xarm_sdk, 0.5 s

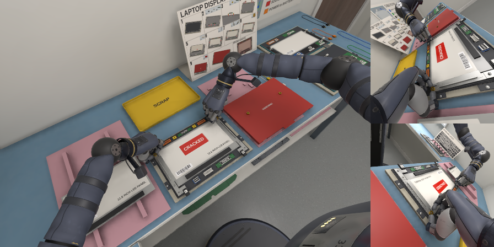R 545 -158 3, -2 5 -100, -33 94 6, 5, tips 17 32 106, 18 61 107, 6 43 72, -10 41 63, -21 39 57. L 554 122 1, 2 -5 -100, -26 96 -5, 5, tips 17 -32 106, 18 -60 108, 6 -43 70, -10 -41 63, -22 -40 57. Base. Camera 216 185 634, 50 -30 -82, -57 -82 -5
right.set_servo_cartesian([545.0, -158.1, 2.6, 176.8, -0.2, -160.9])
right.set_gripper_position(42)
right.move_thumb(17.4, 32.3, 106.0)
right.move_index(18.2, 60.7, 107.3)
right.move_middle(6.2, 43.3, 71.5)
right.move_ring(-9.7, 40.8, 62.8)
right.move_little(-21.4, 39.0, 57.4)
left.set_servo_cartesian([553.7, 121.6, 1.5, -177.0, 0.1, -164.7])
left.set_gripper_position(40)
left.move_thumb(17.1, -32.3, 105.7)
left.move_index(18.1, -60.2, 107.6)
left.move_middle(6.1, -43.5, 70.0)
left.move_ring(-10.1, -40.7, 62.5)
left.move_little(-21.7, -39.7, 56.8)
base.move(0.0, 0.0, 0.0)

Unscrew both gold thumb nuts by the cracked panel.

right.set_servo_cartesian([545.5, -161.2, 2.8, 176.8, -0.1, -207.4])
right.set_gripper_position(43)
right.move_thumb(17.3, 32.2, 106.1)
right.move_index(17.6, 60.7, 107.2)
right.move_middle(6.3, 43.3, 74.2)
right.move_ring(-9.7, 40.8, 65.8)
right.move_little(-21.2, 38.8, 59.6)
left.set_servo_cartesian([553.4, 117.4, 2.8, -176.5, 0.0, -210.9])
left.set_gripper_position(45)
left.move_thumb(17.1, -31.8, 106.3)
left.move_index(18.0, -61.4, 107.6)
left.move_middle(6.1, -43.4, 73.3)
left.move_ring(-10.1, -40.7, 65.5)
left.move_little(-20.8, -39.7, 58.9)
